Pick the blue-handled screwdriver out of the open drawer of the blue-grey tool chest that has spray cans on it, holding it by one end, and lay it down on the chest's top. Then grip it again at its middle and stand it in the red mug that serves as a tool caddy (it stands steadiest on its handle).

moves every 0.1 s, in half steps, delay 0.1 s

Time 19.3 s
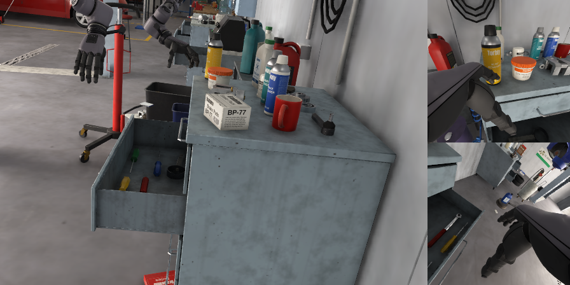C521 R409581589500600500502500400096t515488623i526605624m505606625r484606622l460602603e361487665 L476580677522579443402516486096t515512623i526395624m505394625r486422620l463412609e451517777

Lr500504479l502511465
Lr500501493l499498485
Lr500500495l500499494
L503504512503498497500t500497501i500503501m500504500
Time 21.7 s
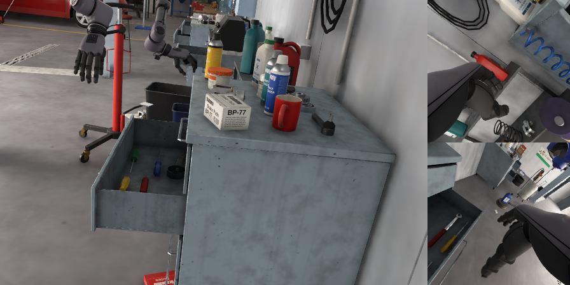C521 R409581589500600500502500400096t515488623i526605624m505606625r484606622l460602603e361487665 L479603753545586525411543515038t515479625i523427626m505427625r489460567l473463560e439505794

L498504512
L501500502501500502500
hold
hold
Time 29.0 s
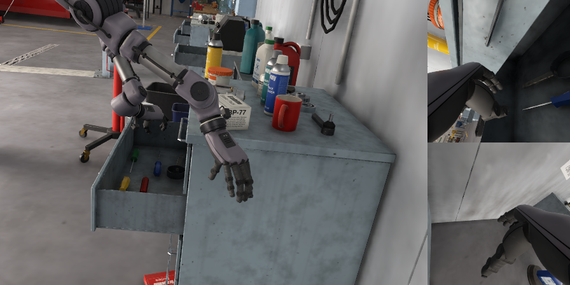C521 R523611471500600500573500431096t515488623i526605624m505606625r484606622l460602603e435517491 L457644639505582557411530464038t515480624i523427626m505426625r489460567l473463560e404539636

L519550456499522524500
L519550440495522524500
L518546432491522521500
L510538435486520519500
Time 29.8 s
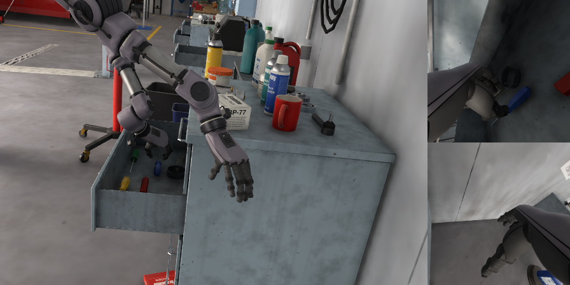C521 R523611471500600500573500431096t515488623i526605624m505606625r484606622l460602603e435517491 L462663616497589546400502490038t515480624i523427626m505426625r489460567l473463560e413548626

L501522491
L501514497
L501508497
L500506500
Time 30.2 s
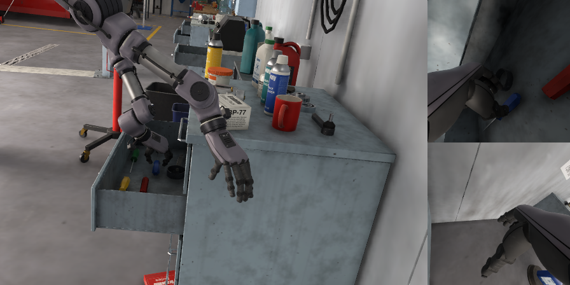C521 R523611471500600500573500431096t515488623i526605624m505606625r484606622l460602603e435517491 L463667613496590542400500492038t515480624i523427626m505426625r489460567l473463560e416550624

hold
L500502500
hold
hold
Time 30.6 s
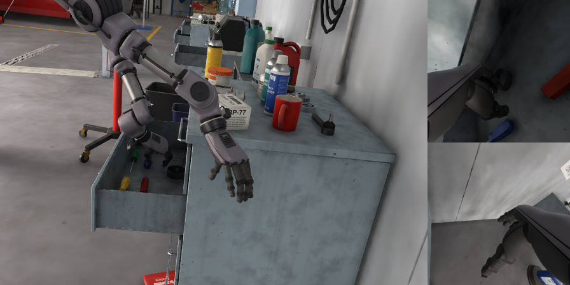C521 R523611471500600500573500431096t515488623i526605624m505606625r484606622l460602603e435517491 L463668613496590542400500491038t515480624i523427626m505426625r489460567l473463560e416551623

hold
L489500515501494502500t500503500i500497500m500497500
L479498532503486501500t500505500i501495500m500495500
L473498541505478502500
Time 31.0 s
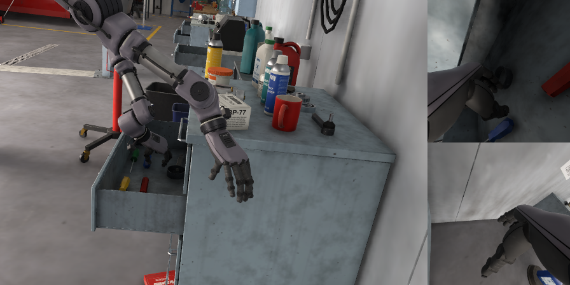C521 R523611471500600500573500431096t515488623i526605624m505606625r484606622l460602603e435517491 L461668615494590543401499488041t515481624i523425626m505425625r489460567l473463560e416550624

L475500538506474504500
L480500532506474504500
L483500528506474504500
L482500529506476504500
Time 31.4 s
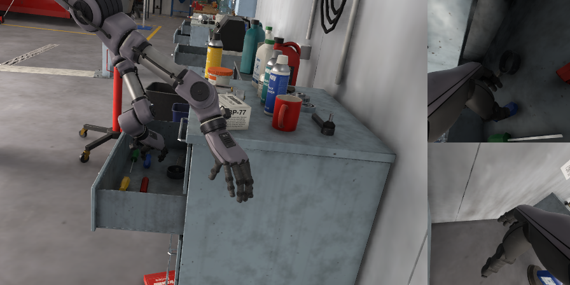C521 R523611471500600500573500431096t515488623i526605624m505606625r484606622l460602603e435517491 L456668623484588544405498470048t515484624i523422626m505422625r489460567l473463560e417550625

L483500526503482503500
L485500521503488501500
L488500518503494501500
L492500512501496502500
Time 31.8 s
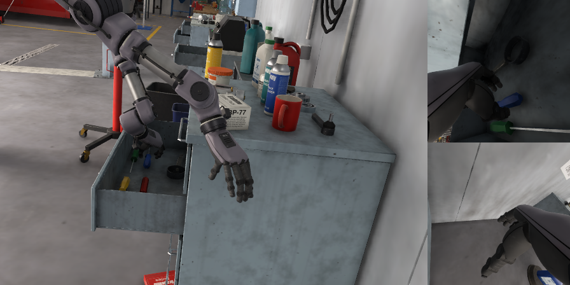C521 R523611471500600500573500431096t515488623i526605624m505606625r484606622l460602603e435517491 L452668629477587544409498458048t515484624i523422626m505422625r489460567l473463560e418550626

L497500508
L498500505
hold
hold
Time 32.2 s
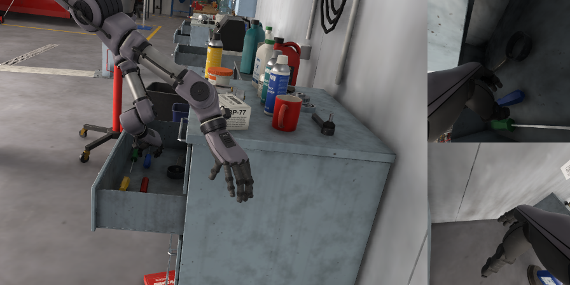C521 R523611471500600500573500431096t515488623i526605624m505606625r484606622l460602603e435517491 L451668630476587544410497457048t515484624i523422626m505422625r489460567l473463560e418550627

hold
L498518501
L496536500500502500500
L497536497
L499530498
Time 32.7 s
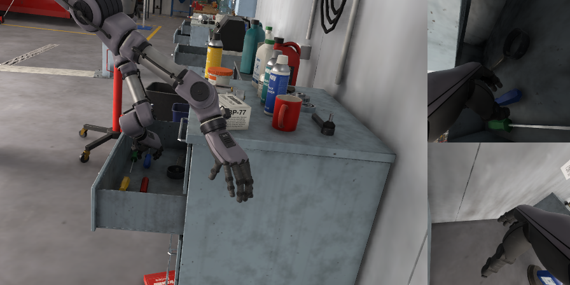C521 R523611471500600500573500431096t515488623i526605624m505606625r484606622l460602603e435517491 L450670631476587544410497457048t515484624i523422626m505422625r489460567l473463560e421552624

L500520500
L500514500
L500508500
L500504500
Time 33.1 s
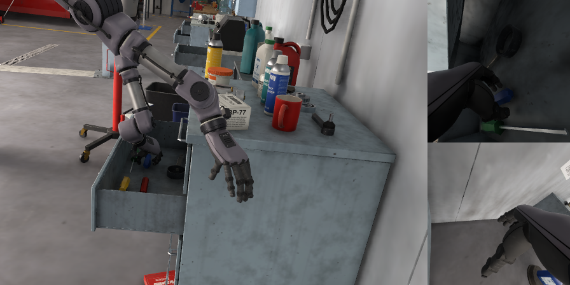C521 R523611471500600500573500431096t515488623i526605624m505606625r484606622l460602603e435517491 L450676630477587544409497458048t515484624i523422626m505422625r489460567l473463560e425554619

L500502500
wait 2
Lt500495500i500504500m500504500
L500502500t500493500i499506500m500505500
Lm500505500
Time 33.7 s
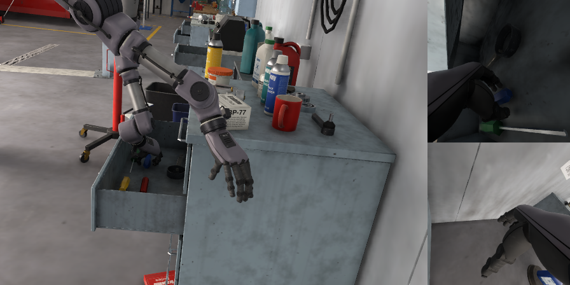C521 R523611471500600500573500431096t515488623i526605624m505606625r484606622l460602603e435517491 L450677630477587544409497458047t515484624i523422626m505422625r489460567l473463560e425555618

Lt500495500i499506500m500505500
Lt500496500i499506500m500505500
Lt500496500i499507500m500505500
Lt500496500i499507500m500502500
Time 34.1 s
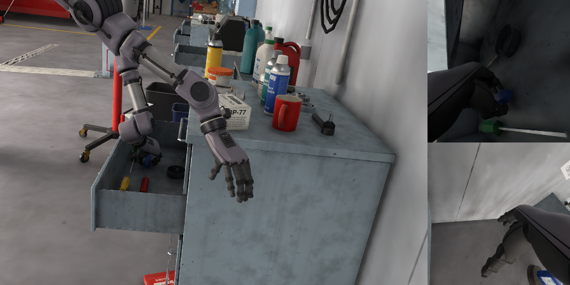C521 R523611471500600500573500431096t515488623i526605624m505606625r484606622l460602603e435517491 L450677630477587544409497458033t515477625i523429626m505429625r489460567l473463560e425555618

Lt500501500i499507500m500499500
Li499507500m500499500
Lt500492498i500505498m500504498r500500499
Lt502476493i499510496m500511496r500500497l500500498
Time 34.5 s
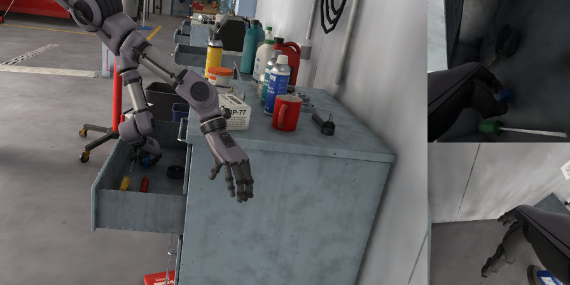C521 R523611471500600500573500431096t515488623i526605624m505606625r484606622l460602603e435517491 L450677630477587544409497458030t515477625i522435626m505429626r489460567l473463560e425555618

Lt504464487i499515494m500516494
L500494500t504471490i499514495m500513496r500500497l500500497
L502484499t504474491i499515495r500500497
L499470498497502499500t503477492m500510496r500500497l500500498
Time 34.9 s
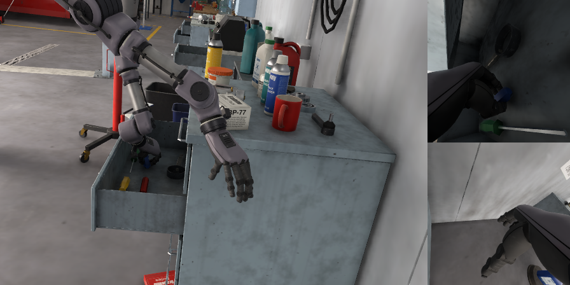C521 R523611471500600500573500431096t515488623i526605624m505606625r484606622l460602603e435517491 L450677630477587544409497458022t514471624i522436625m505432624r489460564l473463558e425554619

L497454493491504499500t503478492r500500497l500500498
L498446484484508498500t503476491m500510496r500500497l500500498
L499446472474512495500t503472490i499518494m500512496l500500498
L500450463467516494500t503469488i498519493m500513495r500499497l500499498
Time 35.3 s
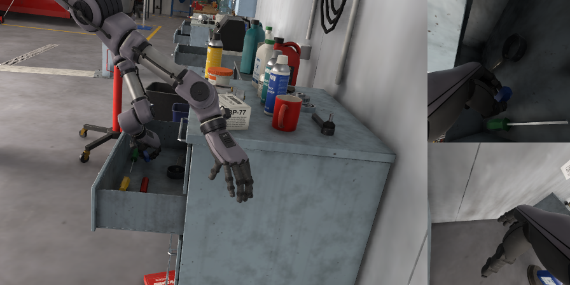C521 R523611471500600500573500431096t515488623i526605624m505606625r484606622l460602603e435517491 L450669629478589541408496460021t515471624i522436626m505434624r489460560l473463555e416548629

L501454459467518494500t504468486i498520492m500514494l500499498
L503454455467518492500l500499498
L505454453467518492500r500499499
L504452451467518492500
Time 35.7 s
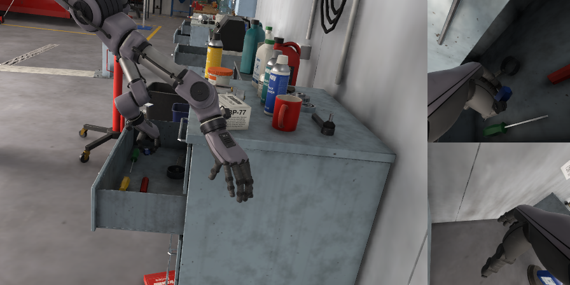C521 R523611471500600500573500431096t515488623i526605624m505606625r484606622l460602603e435517491 L451657618487597519404492475020t515470624i522435626m505434625r488459557l473462552e408538640

L502452452467520492500r500498499l500499499
L501450450467520492500
L501448450467520494500
L501450450469520493500
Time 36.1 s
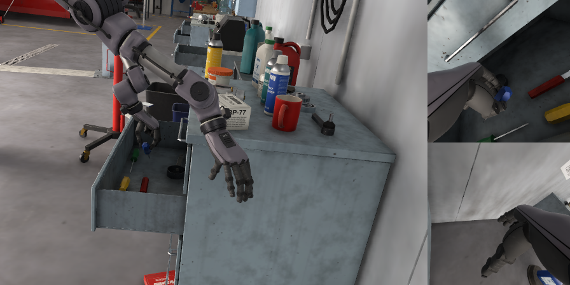C521 R523611471500600500573500431096t515488623i526605624m505606625r484606622l460602603e435517491 L451647607494600496401493491020t515470623i522435626m505434625r488457556l472461551e405530648

L501450450469522493500
L499450449469522493500
L499450449469522493500
L498450447469522493500
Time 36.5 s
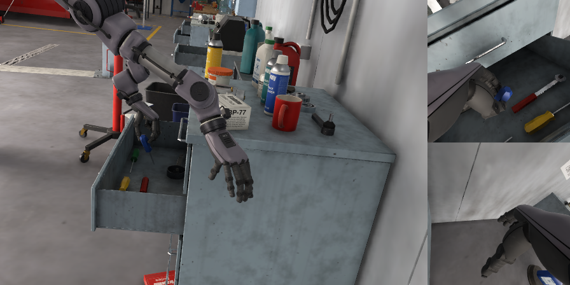C521 R523611471500600500573500431096t515488623i526605624m505606625r484606622l460602603e435517491 L452635595496596474400498508020t515470623i522435626m505434625r488457556l472461551e404524653

L498448447470522495500
L498450447470524495500
L500448446470524495500
L500450446471524497500
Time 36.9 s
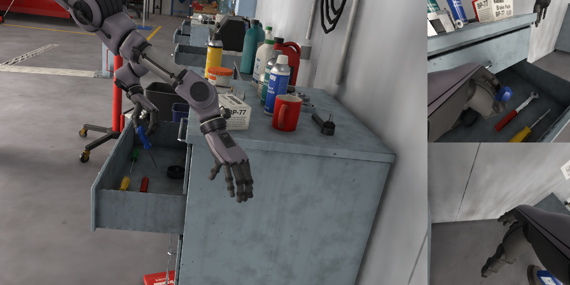C521 R523611471500600500573500431096t515488623i526605624m505606625r484606622l460602603e435517491 L451624582494588454403507525020t515470623i522435626m505434625r488457556l472461551e405521657

L500450446471524497500
L502448445472524494500
L501446444472524494500
L502444441472526496500
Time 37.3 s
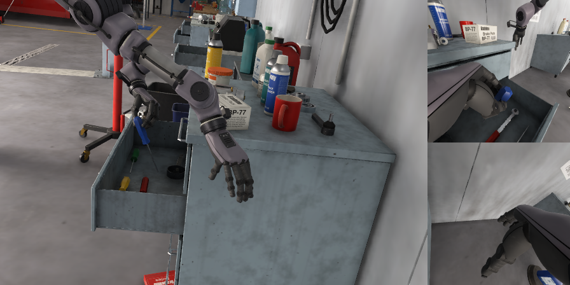C521 R523611471500600500573500431096t515488623i526605624m505606625r484606622l460602603e435517491 L451612570487577437410517540020t515470623i522435626m505434625r488457556l472461551e409521659

L505444442472526496500t504469487i498521492m500515493l500499500
L505444444474526495500
L506444446475526493500
L509442447475528493500
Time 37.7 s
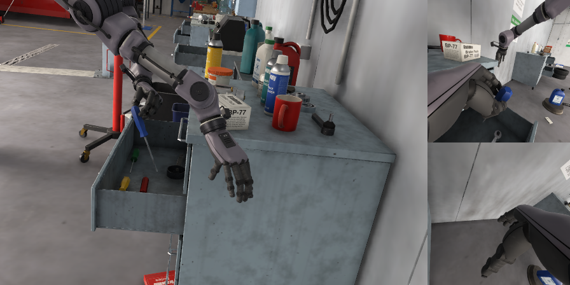C521 R523611471500600500573500431096t515488623i526605624m505606625r484606622l460602603e435517491 L451601558477565428418528550020t515470624i522436626m505434625r488457556l472460551e413524658

L510440446477530492500
L516440448481530490500
L518438449482530488500
L525434449483532485500
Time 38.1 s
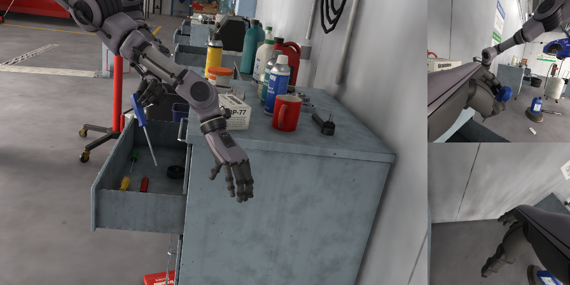C521 R523611471500600500573500431096t515488623i526605624m505606625r484606622l460602603e435517491 L452588547465554424433542561020t515470624i522436626m505434625r488457556l472460551e420530656

L532432450487530484500
L540430449490530480500
L548430453495526476500
L561432458499520472500
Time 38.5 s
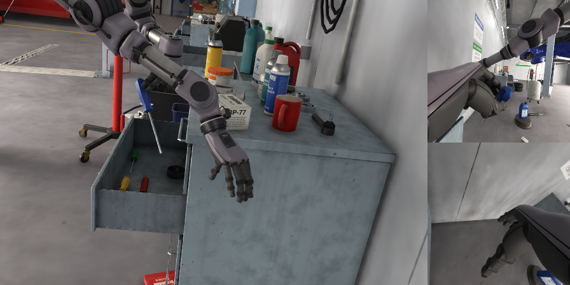C521 R523611471500600500573500431096t515488623i526605624m505606625r484606622l460602603e435517491 L459571534452551429457557570020t515470624i522436626m505434625r488457556l472460551e433537651

L571438467507512469500
L578448475510504466500
L579460483510496466500
L581468491510490466500
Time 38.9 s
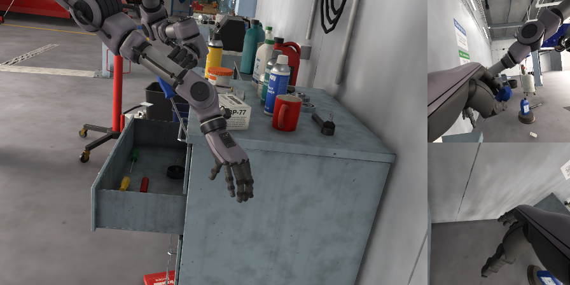C521 R523611471500600500573500431096t515488623i526605624m505606625r484606622l460602603e435517491 L474558527458565437479561576020t515470624i522436626m505434625r488457556l472460551e451540647

L580472496507486465500
L583476497505482465500
L585478498505480465500
L587480497504478466500
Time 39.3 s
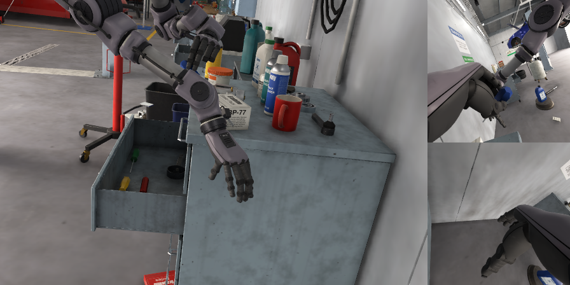C521 R523611471500600500573500431096t515488623i526605624m505606625r484606622l460602603e435517491 L493552526482577439488560579020t515470624i522436626m505434625r488457556l472460551e462538646

L587484495501478470500
L589488492499476470500
L592492488498472473500
L596500482497468476500
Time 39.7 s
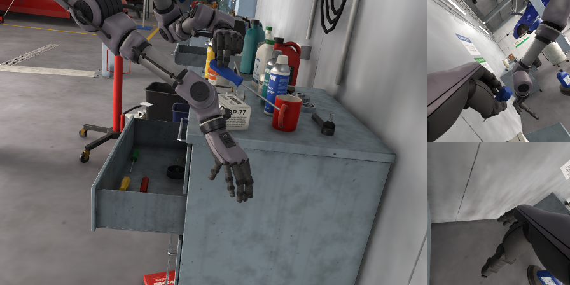C521 R523611471500600500573500431096t515488623i526605624m505606625r484606622l460602603e435517491 L513548525510579439490562578020t515470624i522436626m505434625r488457556l472460551e466541641

L600508475498468479500
L590516468501470482500
L584520464504470483500
L570522465506474487500
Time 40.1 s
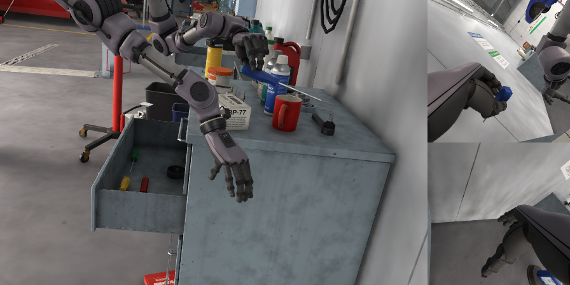C521 R523611471500600500573500431096t515488623i526605624m505606625r484606622l460602603e435517491 L533548521532575442483564575020t515470624i522436626m505434625r488457556l472460551e463551623

L554520469506482489500
L539516478505488491500
hold
L501506497
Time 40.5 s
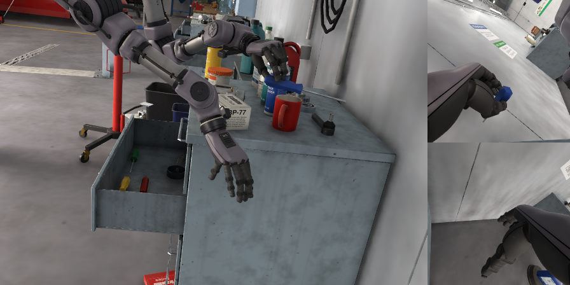C521 R523611471500600500573500431096t515488623i526605624m505606625r484606622l460602603e435517491 L549552514548573452477563574020t515470624i522436626m505434625r488457556l472460551e462556604

hold
hold
hold
hold
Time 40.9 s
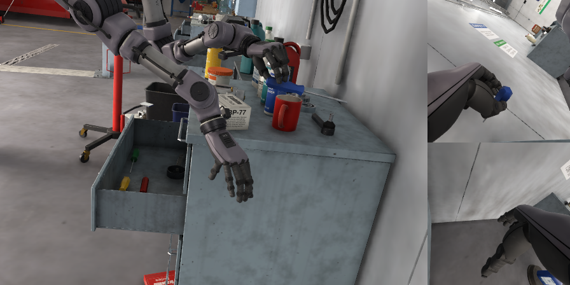C521 R523611471500600500573500431096t515488623i526605624m505606625r484606622l460602603e435517491 L549552513549573453477563574020t515470624i522436626m505434625r488457556l472460551e461556603

B504497502
B512492505
Lt504470487m500516492 B521486508
B529480511
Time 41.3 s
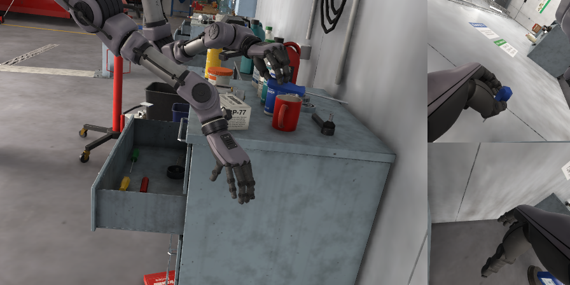C521 R524611469500600500573500432096t515488623i526605624m505606625r484606622l460602603e436517489 L550553511549573453476563574020t515470624i522436626m505434625r488457556l472460551e462556601

L501498497 B536475513
B542471516
B548467519
B552465520
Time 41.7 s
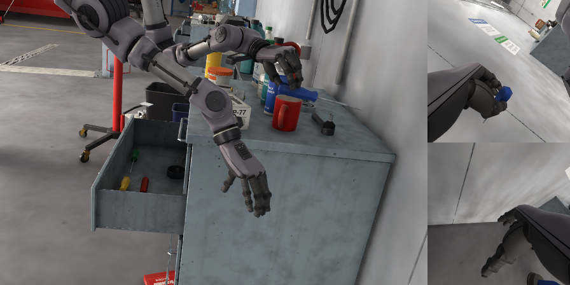C521 R533611455500600500576500435096t515488623i526605624m505606625r484606622l460602603e443517473 L556553498551573455473563573020t515471624i522436625m505435624r488457556l472460551e464556586

B555464521
B555463521
L501500502502498499500 B556463521
B554464520
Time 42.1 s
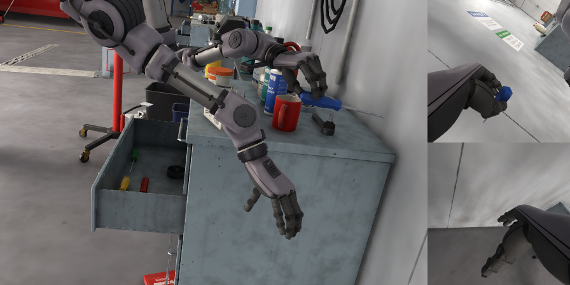C521 R546611435500600500580500440096t515488623i526605624m505606625r484606622l460602603e455517448 L567552481554573459468563571020t515471624i522436625m505435624r488457556l472460551e469556563

B551466519
B546469518
B541472516
B534477513
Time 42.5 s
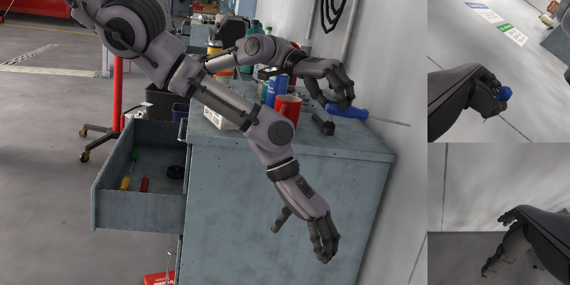C521 R559611418500600500584500445096t515488623i526605624m505606625r484606622l460602603e468517426 L577553465557573463464563569020t515471624i522436625m505435624r488457556l472460551e475557540

B527482511
B519487508
L499500503 B511492505
hold
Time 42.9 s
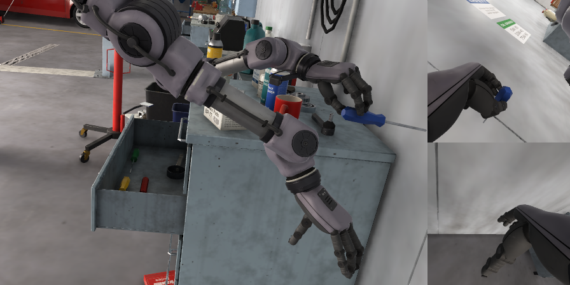C521 R566611411500600500585500448096t515488623i526605624m505606625r484606622l460602603e476517413 L583552457558573465462563568020t515471624i522436625m505435624r488457556l472460551e478557528

hold
hold
hold
hold
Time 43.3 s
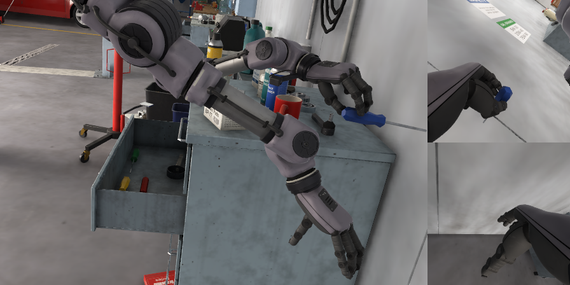C521 R566611411500600500585500448096t515488623i526605624m505606625r484606622l460602603e476517413 L583553458558573465462563568020t515471624i522436625m505435624r488457556l472460551e479557527

hold
L508504514504492500500
L516508530510482503500
L524512542515476505500
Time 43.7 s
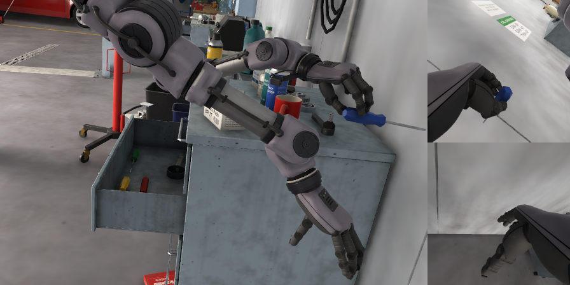C521 R566611411500600500585500448096t515488623i526605624m505606625r484606622l460602603e476517413 L584553460559574469459561567020t515471624i522436625m505435624r488457556l472460551e479557527

L527512550517470504500
L530514553517468504500
L530514553517466504500
L530514553519466503500
